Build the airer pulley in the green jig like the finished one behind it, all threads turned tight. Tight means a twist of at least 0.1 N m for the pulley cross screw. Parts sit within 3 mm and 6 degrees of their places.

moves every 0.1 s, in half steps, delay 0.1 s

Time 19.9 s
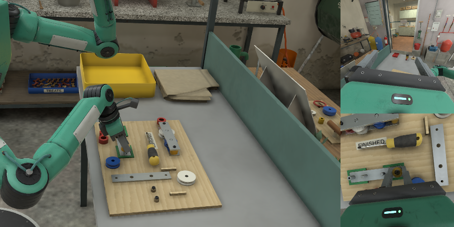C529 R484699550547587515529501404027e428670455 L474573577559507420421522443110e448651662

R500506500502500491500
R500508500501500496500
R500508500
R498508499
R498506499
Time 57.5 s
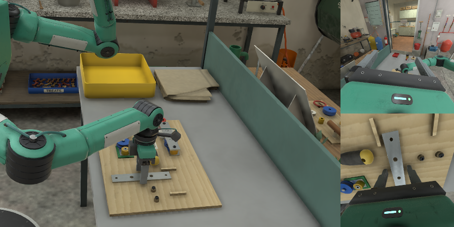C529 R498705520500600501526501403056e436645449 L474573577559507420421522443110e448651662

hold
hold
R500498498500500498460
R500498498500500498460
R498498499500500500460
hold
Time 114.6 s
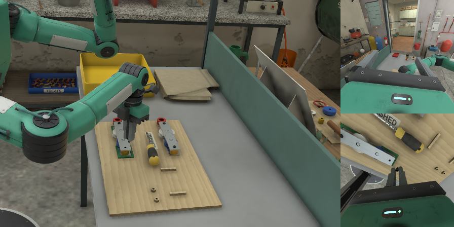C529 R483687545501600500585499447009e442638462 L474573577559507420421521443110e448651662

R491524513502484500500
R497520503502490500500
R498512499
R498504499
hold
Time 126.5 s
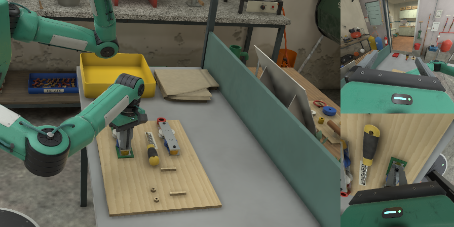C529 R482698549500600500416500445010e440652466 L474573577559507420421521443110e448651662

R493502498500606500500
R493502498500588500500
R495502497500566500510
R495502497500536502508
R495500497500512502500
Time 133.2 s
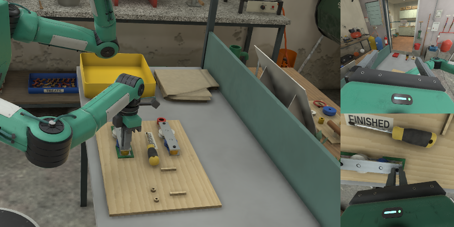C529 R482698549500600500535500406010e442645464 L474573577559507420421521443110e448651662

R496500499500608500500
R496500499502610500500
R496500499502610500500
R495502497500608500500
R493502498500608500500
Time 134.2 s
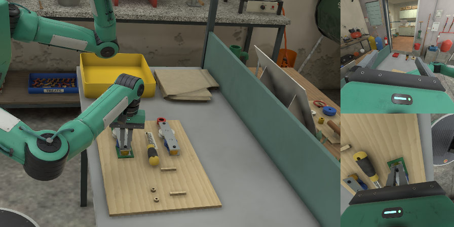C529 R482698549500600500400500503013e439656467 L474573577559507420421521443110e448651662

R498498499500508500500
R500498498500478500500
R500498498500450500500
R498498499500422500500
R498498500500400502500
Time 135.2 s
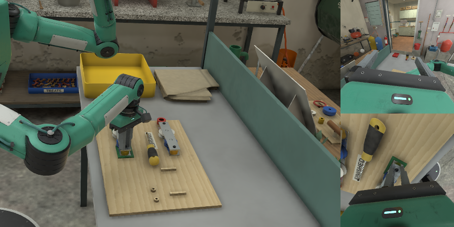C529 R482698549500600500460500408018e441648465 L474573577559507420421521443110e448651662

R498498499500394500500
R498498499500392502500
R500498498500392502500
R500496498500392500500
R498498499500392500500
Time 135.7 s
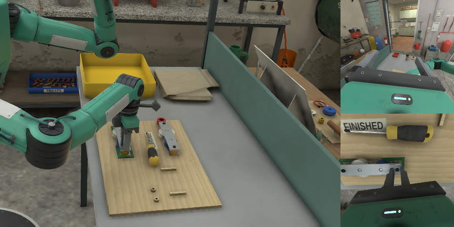C529 R482698549500600500558500419018e442643464 L474573577559507420421521443110e448651662

R498498499500392500500
R498498499500392500500
R498498499500392500500
R498498500500392502500
R498496500500392502500
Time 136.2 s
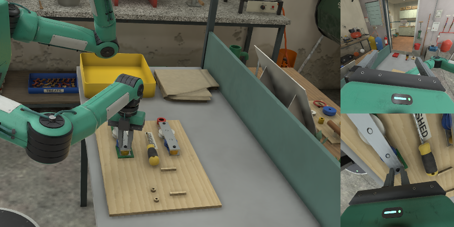C529 R482698549500600500600500498018e443640464 L474573577559507420421522443110e448651662

R498498499500392500500
R498498499500394500500
R498498499500392500500
R500498498500392500500
R500498498500392500500
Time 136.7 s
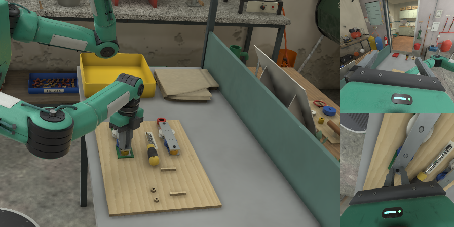C529 R482698549500600500543500590018e443636464 L474573577559507420421521443110e448651662

R498498499500392500500
R498498499500392500500
R498498499498392500500
R498498499498396500500
R498496500500414500500
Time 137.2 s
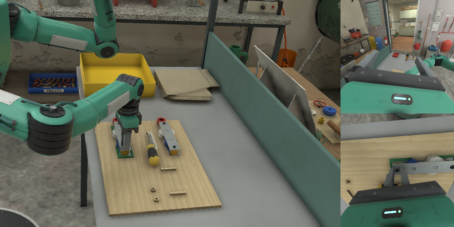C529 R482698549500600500445500583018e444633464 L474573577559507420421522443110e448651662

R498496499500436500500
R498498499500464500500
hold
hold
R498500499500500500482
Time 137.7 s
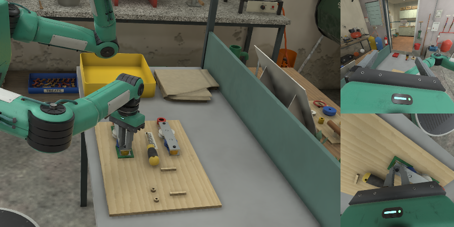C529 R482698549500600500417500555018e444633464 L474573577559507420421522443110e448651662

hold
R498498499
hold
hold
hold
R496498499500526500500
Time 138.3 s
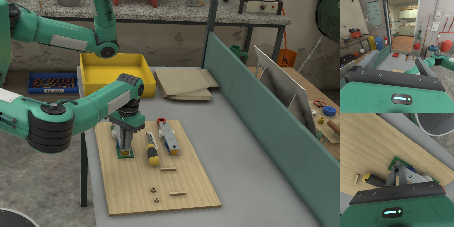C529 R482698549500600500417500555010e444633464 L474573577559507420421521443110e448651662

R496498499500554500500
R496498499502580500500
R496498499502598500500
R496498499500608500500
R496498499500610502500
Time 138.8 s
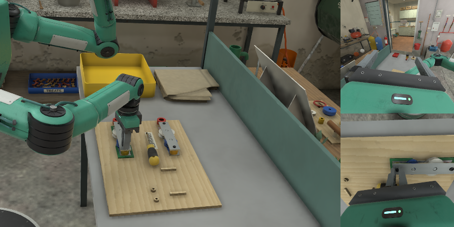C529 R482698549501600500479500598010e443634464 L474573577559507420421521443110e448651662

R496498499502610500500
R496498499502610500500
R496498499502608500500
R496498499502608500500
R496498499502610500500
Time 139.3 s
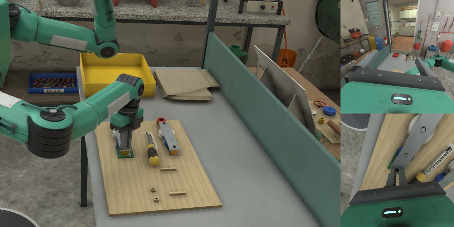C529 R482698549501600500573500569010e443637464 L474573577559507420421521443110e448651662

R496498499500610500500
R496498499500610500500
R496498499502610500500
R496498499502610500500
R496500499500608500500e497524503
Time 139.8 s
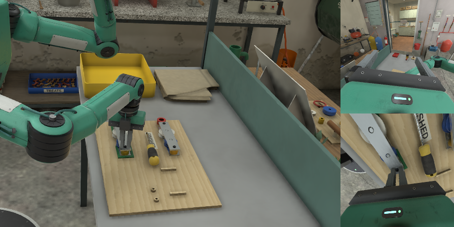C529 R482698549500600500596500472010e443640464 L474573577559507420421521443110e448651662

R496500499500608500500
R496500499500610500500
R496500499502610500500
R496500499502610500500
R496500499500610500500
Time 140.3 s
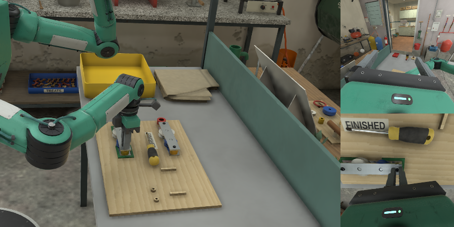C529 R482698549501600500525500403010e442645464 L474573577559507420421521443110e448651662

R496500499500608500500
R496500499500610500500
R496500499500610500500
R495500497500608500500
R495500497502608500500
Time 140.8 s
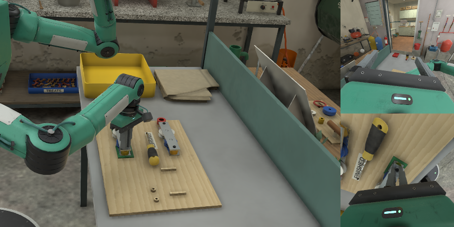C529 R482698549501600500430500429010e441650465 L474573577559507420421521443110e448651662

R495500497502610500500
R495500497500606502500
R495500497500590502500
R495500497500566500510
R495500497500536500508
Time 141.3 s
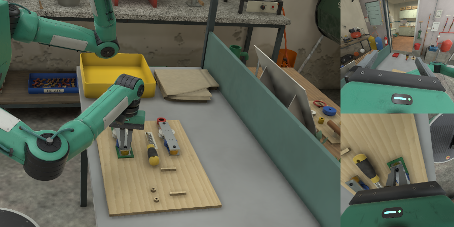C529 R482698549501600500400501507013e440655466 L474573577559507420421521443110e448651662

hold
hold
R498500500500498500500
R498498500500476500500
R498498500500450500500
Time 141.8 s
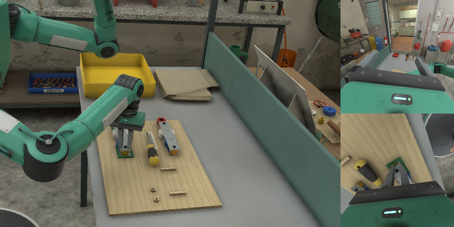C529 R482698549500600500400500505018e440655466 L474573577559507420421522443110e448651662

R498498499500422500500
R497498497500402500500
R498498499500394500500
R498498499500392500500
R500498498500392500500
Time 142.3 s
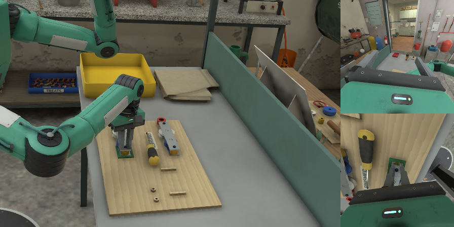C529 R482698549500600500434500425018e441650465 L474573577559507420421521443110e448651662

R500498498500392500500
R498498499500392500500
R498498499500392500500
R498498499500392500500
R498496499500394500500
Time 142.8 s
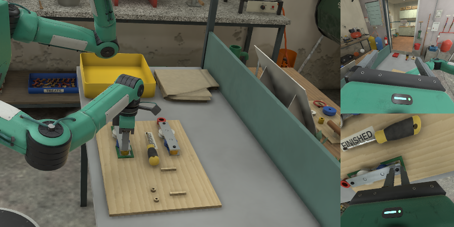C529 R482698549500600500531500405018e442644464 L474573577559507420421521443110e448651662

R498496499500392500500
R498498499500392500500
R500498498500392500500
R500498498500392500500
R498498499500394500500
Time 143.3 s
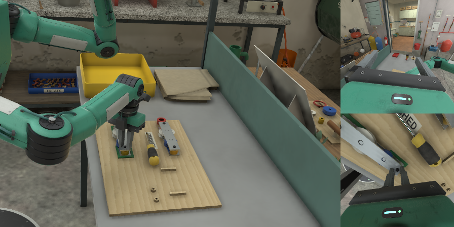C529 R482698549500600500598500478018e443640464 L474573577559507420421521443110e448651662

R498496500500392500500
R498498500500392500500
R498498499500392502500
R498498499500392502500
R498498499500392500500
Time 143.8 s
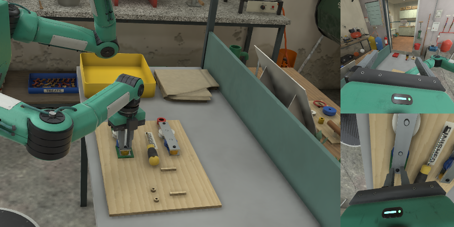C529 R482698549500600501569500573018e443637464 L474573577559507420421521443110e448651662

R498498499500392500500
R498496499500392500500
R498496499500394500500
R498498499500394500500
R500500498500392500500
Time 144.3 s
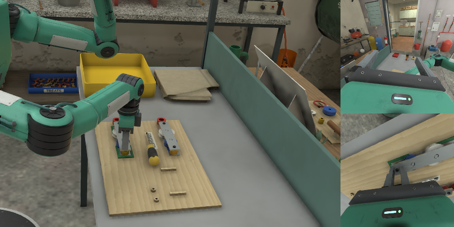C529 R482698549500600501473499596018e443635464 L474573577559507420421521443110e448651662

R500498498500396500500
R498496500500414498500
R498498500500434498500
R498498499500464500500
hold
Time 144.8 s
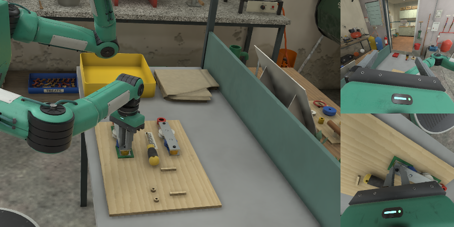C529 R482698549500600500417500556018e444633464 L474573577559507420421521443110e448651662

R498498499500498500500
R498498499500500500482
hold
hold
hold
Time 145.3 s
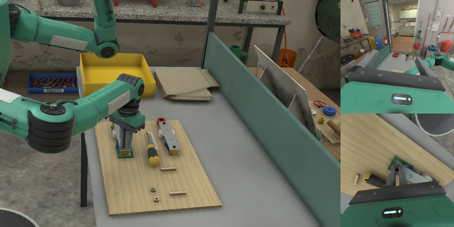C529 R482698549500600500417500555009e444633464 L474573577559507420421521443110e448651662

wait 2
R496500499500524500500
R496500499500554500500
R496500499500580500500
R496500499500594500500
R496500499500576500500
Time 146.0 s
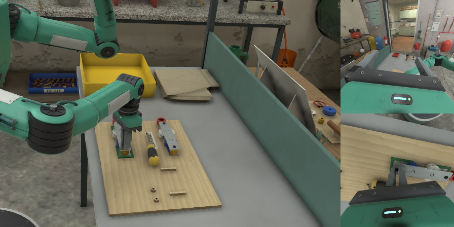C529 R482698549500600500458500591009e444634464 L474573577559507420421521443110e448651662

R496500499500550500500
R496500499500540500500
R496500499502536500500
R496500499502536500500
R496500499500542502500
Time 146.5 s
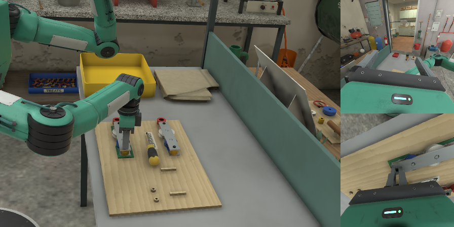C529 R482698549501600500498500600009e443635463 L474573577559507420421522443110e448651662

R496500499500566502500
R496500499500594500500
R496500499500606500500
R496500499500602500500
R496500499502578500500
